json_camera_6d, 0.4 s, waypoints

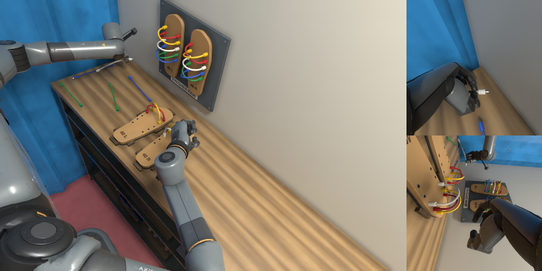R -31 -5 853, 58 -3 81, -41 -88 26, 8, tips 17 29 108, 25 64 109, 6 44 75, -13 40 67. L -375 -361 1191, 21 56 80, 65 53 -54, 0, tips 19 -37 108, 24 -51 109, 6 -45 64, -14 -43 56. Base. Camera 779, 15 -64 -75
{"right": {"position": [-0.031, -0.005, 0.853], "rotation": [-0.702, 0.482, 0.525, -0.407, -0.876, 0.259], "gripper": 0.008, "thumb": [0.017, 0.029, 0.108], "index": [0.025, 0.064, 0.109], "middle": [0.006, 0.044, 0.075], "ring": [-0.013, 0.040, 0.067]}, "left": {"position": [-0.375, -0.361, 1.191], "rotation": [0.730, -0.636, 0.250, 0.651, 0.535, -0.539], "gripper": 0.000, "thumb": [0.019, -0.037, 0.108], "index": [0.024, -0.051, 0.109], "middle": [0.006, -0.045, 0.064], "ring": [-0.014, -0.043, 0.056]}, "base": [0.000, 0.000, 0.000]}

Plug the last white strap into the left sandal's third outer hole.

{"right": {"position": [-0.031, -0.005, 0.852], "rotation": [-0.702, 0.481, 0.525, -0.407, -0.876, 0.259], "gripper": 0.009, "thumb": [0.017, 0.028, 0.108], "index": [0.026, 0.064, 0.109], "middle": [0.006, 0.044, 0.075], "ring": [-0.013, 0.040, 0.067]}, "left": {"position": [-0.351, -0.363, 1.161], "rotation": [0.980, -0.172, -0.101, 0.079, 0.797, -0.599], "gripper": 0.000, "thumb": [0.023, -0.063, 0.090], "index": [0.022, -0.028, 0.088], "middle": [0.006, -0.045, 0.064], "ring": [-0.013, -0.043, 0.056]}, "base": [0.000, 0.000, 0.000]}
